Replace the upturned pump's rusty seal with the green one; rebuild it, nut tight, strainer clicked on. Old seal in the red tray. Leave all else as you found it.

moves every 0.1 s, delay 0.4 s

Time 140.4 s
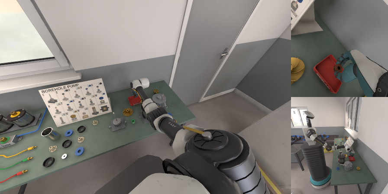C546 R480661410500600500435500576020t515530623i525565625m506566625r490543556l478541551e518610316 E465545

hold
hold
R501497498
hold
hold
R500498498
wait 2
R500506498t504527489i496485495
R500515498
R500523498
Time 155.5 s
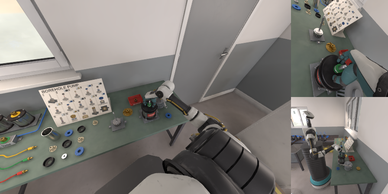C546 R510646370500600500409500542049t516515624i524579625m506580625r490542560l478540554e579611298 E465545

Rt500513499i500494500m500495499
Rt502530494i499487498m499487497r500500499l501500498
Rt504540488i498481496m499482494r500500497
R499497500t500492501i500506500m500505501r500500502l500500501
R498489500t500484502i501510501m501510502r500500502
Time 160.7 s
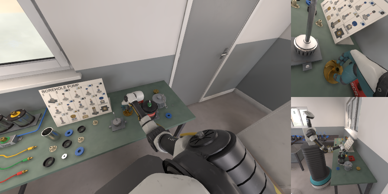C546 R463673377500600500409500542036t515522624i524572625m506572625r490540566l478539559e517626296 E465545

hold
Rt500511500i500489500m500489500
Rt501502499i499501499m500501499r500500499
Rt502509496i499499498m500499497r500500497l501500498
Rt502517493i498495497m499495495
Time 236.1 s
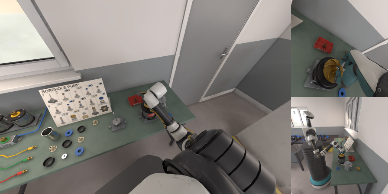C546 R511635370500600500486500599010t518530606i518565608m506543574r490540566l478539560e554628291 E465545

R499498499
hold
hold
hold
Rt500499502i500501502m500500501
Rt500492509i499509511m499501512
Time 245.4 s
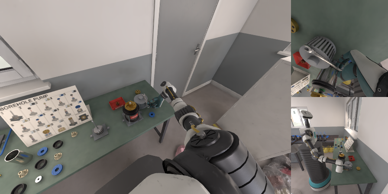C546 R509662383406512470512599503010t515535625i523560626m506560625r490540566l478539560e553608316 E465545

Rt502524490i497489495m499490494r500500498l501500498
Rt506543473i495479489m498480487r500500497l501500497
Rt510553457i493472482m498473481r500500497
Rt510551458i494471482r500500497l501500497
Rt510550459r500500497
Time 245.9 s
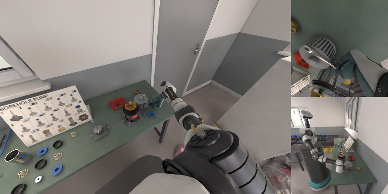C546 R509662383406512470512599503001t515538625i524554626m506555625r490540566l478539560e554608316 E465545

Rt510550460m498472481r500500497l500500498
Rt510549460r500500497l500500498
hold
Rr500501497l500501498
hold
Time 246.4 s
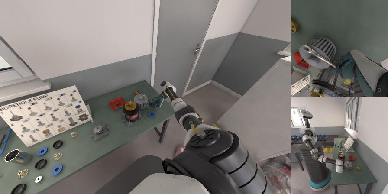C546 R509662383406512470512599504000t515542623i523554625m506555625r490540560l479539555e554608316 E465545

hold
R499491498m498472480r499501499l500501499
R499484497501500500500
R498476491503498501500
R496471482504495502500t509549461i493469482r500501499l500501499
R493468470504491503500
R490468460502487503500
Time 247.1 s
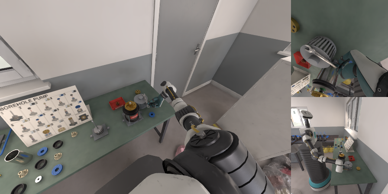C546 R509660383406512470512599504000t516543623i523555625m506554625r490541557l478541552e554609316 E465545

R490471454500485502500
R491472452499485502500
R493475451499486501500
R494476451499487500500
R495480454498488499500
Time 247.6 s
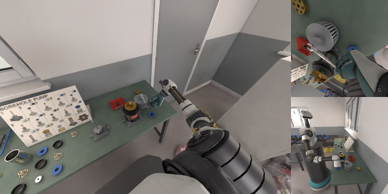C546 R505646370410511458508599510000t516543623i524555626m506554625r490542556l478542551e567610309 E465545

R496484459498490499500
R497488467498494498500i493468480m498473481r500501500
R497491475499497497500
R497494485
R498496493500500499500
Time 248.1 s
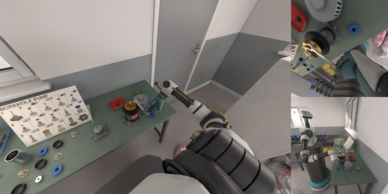C546 R502635344423510437506599508000t516543623i524555626m506554625r490542556l478542551e583603302 E465545

R499498498500500499500
hold
hold
hold
hold
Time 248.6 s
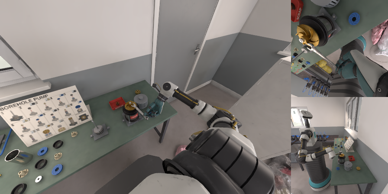C546 R501632337425512435509599508000t516543623i523555626m506554625r490543556l478542551e587600301 E465545

hold
R499499501
Rt508548462i493468480
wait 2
R497501501503500501500
R495504503506500501500
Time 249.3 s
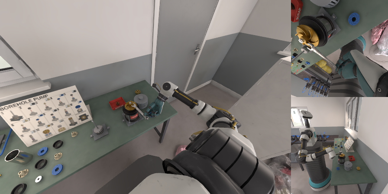C546 R501633337425512435510599507000t516543623i523555626m506554625r490543556l478542551e586600301 E465545

R494505504507500501500
R494504504507501501500
R495502504
R496501502
R497499501
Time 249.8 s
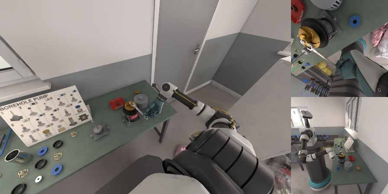C546 R500634338425515436509599512000t516543623i523555626m506554625r490543556l478542551e586601301 E465545

hold
hold
hold
hold
R498499500501499499500
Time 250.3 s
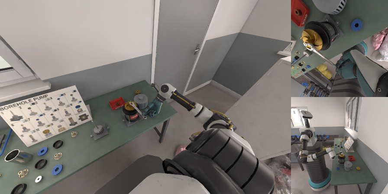C546 R499635340424517437508598517000t516543623i523555626m506554625r490543556l478542551e584604300 E465545

R497500502501499498500
R495500503
R493499503
R493498503
R493499503t507548463
R495500502
R496500501
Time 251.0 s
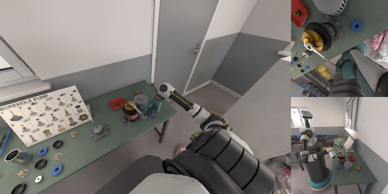C546 R497636341425519437510598518000t516543623i523555626m506554625r490543556l478542551e580607301 E465545

hold
hold
R499499500
hold
hold
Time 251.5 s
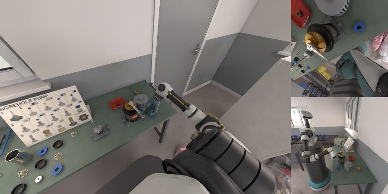C546 R495636342425519437510598518000t516543623i523555626m506554625r490543556l478542551e577610301 E465545

R497498497500503500500
R495499495500506500500
R493499493501508500500
R492498493501508500500
R492498493500507500500i492468479
R494499495500506500500
R496499497500504500500
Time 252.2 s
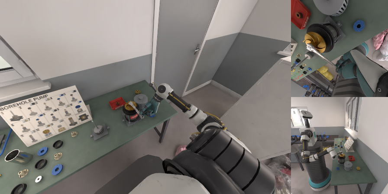C546 R494637341422519441511598517000t516543623i523555626m506554625r490543556l478542551e578610300 E465545

hold
hold
hold
hold
R496499498500502500500
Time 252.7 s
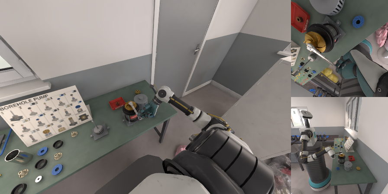C546 R492636339416519449512598516000t516542623i524555625m506554625r490543556l478542551e583608297 E465545

R495498496500504500500
R494498496500505500500
R495499497500504500500
R496499498500503500500
hold
R498499499501501500500
hold
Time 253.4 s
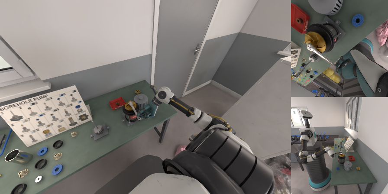C546 R490636339414519454513598515000t516542623i524555625m506554625r490543556l478542551e584608296 E465545

hold
Rt507548464i492467479
hold
hold
R497499498500502500500
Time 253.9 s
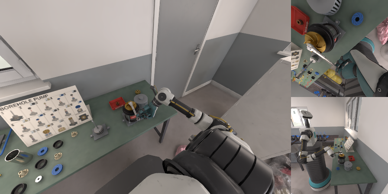C546 R490636338412519456514598515000t516542623i524555625m506554625r490543556l478542551e584608295 E465545

R495498497500504500500
R494498496500505500500
R495498497500504500500
R496499498500503500500
hold
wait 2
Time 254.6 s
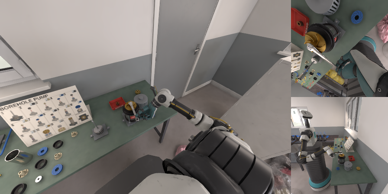C546 R488636337410519460515598514000t516542623i523555625m506554625r490543556l478542551e585609294 E465545

hold
R497499498501502500500
R494499497501505500500
R494499496500505500500
R494498497500504500500
R496499498500503500500
hold
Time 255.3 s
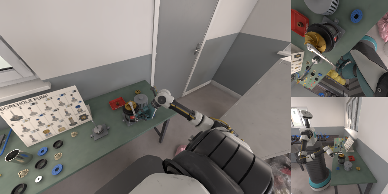C546 R487636337409519463515598514000t516542623i523555625m506554625r490543556l478542551e585609293 E465545

hold
hold
hold
R496499498500502500500
R494499497500505500500t507547465i492467478
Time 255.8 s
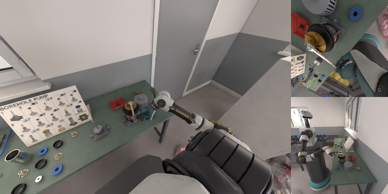C546 R485636336407519469516598513000t516542623i523555625m506554625r490543556l478542551e585611290 E465545

R493499497500505500500
R494499498500504500500
R496498498
R497498499501502500500
hold
hold
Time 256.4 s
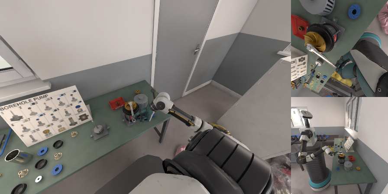C546 R484636336405519474516598512000t516542623i524554625m506554625r490543556l478542551e583614288 E465545

hold
R495499498500502500500
R493499497500504500500
R493499497500504500500
hold
hold
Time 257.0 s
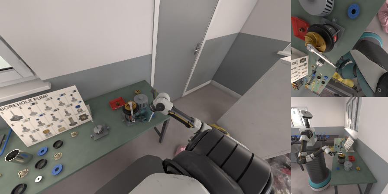C546 R483636336405519476517598512000t516542623i524555625m506554625r490543556l478542551e583614287 E465545

hold
hold
R494498498500502500500
R493498498500503500500
R493498498
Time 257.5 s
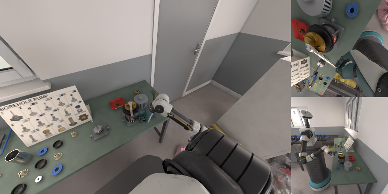C546 R482636335404520481518598511000t516542623i524555625m506554625r490543556l478542551e581617285 E465545

R494499498500501501500
hold
hold
hold
R497498500500498500500
R499498501500495500500t506547466i492466477m498474482
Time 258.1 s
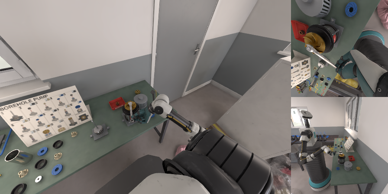C546 R481636335403519483518598510000t516542623i524555625m506554625r490543556l478542551e579619283 E465545

R502498501500493500500
R504498499500494500500
R506497494
R507497488
R507496487
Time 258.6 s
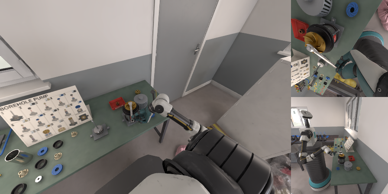C546 R482636335404519480517598511000t516542623i523554625m506554625r490543556l478542551e580617285 E465545

R505497489
R502497493
R500498496
hold
R499499499
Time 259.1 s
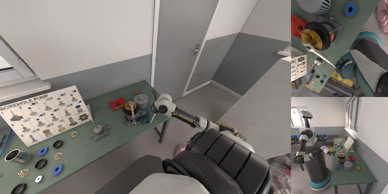C546 R486635331405519476517598512000t515542623i523554625m506554625r490543556l478542551e590607288 E465545

hold
hold
hold
R501500505502500497500
R505500511503502494500
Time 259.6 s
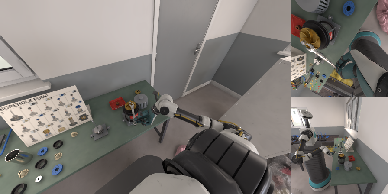C546 R486635330405519476517598512000t515542623i523554625m506554625r490543556l478542551e592604288 E465545

R509500519505504491500
R513500526506505488500
R517500534507506487500
R518501539507506488500
R513507542506502495500
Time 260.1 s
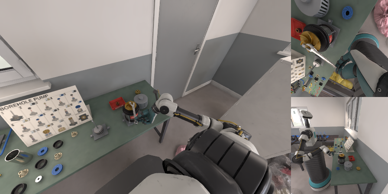C546 R488636333406525478522597514000t515542623i523554625m506554625r490543556l478542551e592605289 E465545

R506514542504497503500
R501518540501494510500
R499519539499494513500
R505517541496497509500
R513516543493501504500
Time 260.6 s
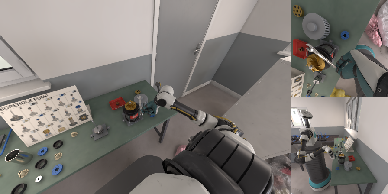C546 R497639354409540486536590522000t515542623i523554625m506554625r490543556l478542551e586607294 E465545

R518515540494502503500
R519517533495501505500
R515517523496500504500
R510516515496500503500
R504511507497500501500
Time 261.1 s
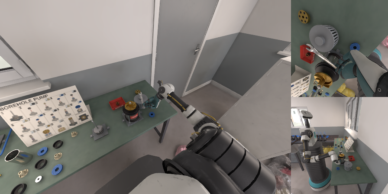C546 R501647372406526480523596517000t515542623i523554625m506554625r490543556l478542551e575612300 E465545

R502506502498500500500
R500501499499500500500
hold
hold
hold
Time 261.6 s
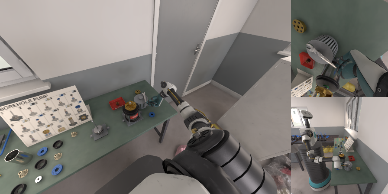C546 R506655382404519478517598510000t515542623i523554625m506554625r490543556l478542551e565612308 E465545

hold
R500498499
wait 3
R501503498
R501509498
R500511498
R500508498
R500504499
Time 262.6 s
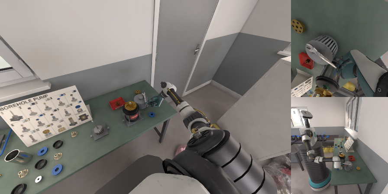C546 R507656382404518478517598509000t515542623i523554625m506554625r490543556l478542551e564612309 E465545

R500502499
R499500499
hold
hold
hold
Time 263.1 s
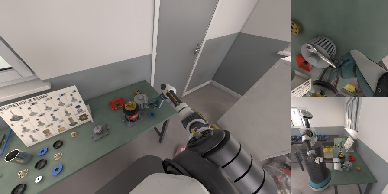C546 R507661381404518478517598509000t515542623i523554625m506554625r490543556l478542551e562613308 E465545

Rt502527487i496481491m499486493
Rt499500500i500499500m500499500
Rt500498500i500502500m500502500
Rt500497499i500504499m500504499
Rt500490499i500510499m500510499r500499502l500499501
Rt500486500i500513500m500513500r500500504l500500503
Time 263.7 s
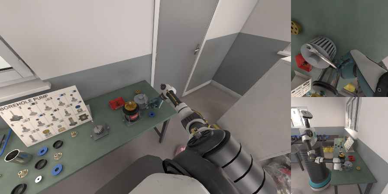C546 R507661382404518478517598509000t515541624i524555626m506554625r490543556l478542551e562613308 E465545

Rt500491501i500509501m500508501r500499504l500499504
Ri500501501m500501501r500499503l501497504
R504498499i500497500r500497504l501498505
R511498501t500501500r500498504
R518497503
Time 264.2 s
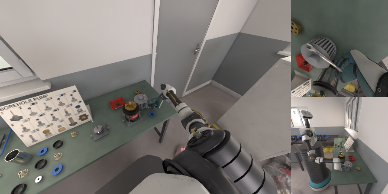C546 R507661382404518478517598510025t515527624i524568625m506567625r490543560l478541554e562613308 E465545

R523493505r500500502l500500501
R521487504r500500502
R514479502
R507477500
R503480499
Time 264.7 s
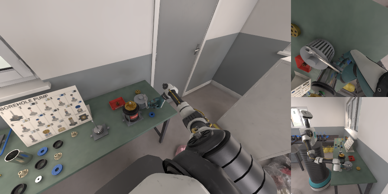C546 R512661383404518478517598510022t515528624i524565625m506565626r490540564l479539559e564612309 E465545

R501487499
R501492499
R500495500t500496500i500504500m500504500
R500497499
hold
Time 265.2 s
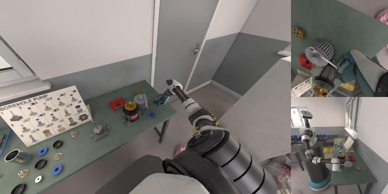C546 R518652384404519478517598510022t515528624i524565625m506565626r490540566l478539559e570607310 E465545

hold
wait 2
Rt500499500i500502500m500500499
Rt500492502i499511502m500492494
Rt500479502i496524502m499481478
Rt500470500i494530499m500476461
